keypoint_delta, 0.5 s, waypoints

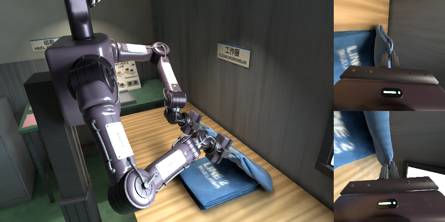R 241 597 782, 76 57 32, 53 -82 22, 7. L 154 597 997, 76 57 31, 53 -82 22, 7. Base. Camera 842, -3 44 90, 100 6 0

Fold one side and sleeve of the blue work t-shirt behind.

R466535485503495502496505499 L465537486497504498504493501 B500500500
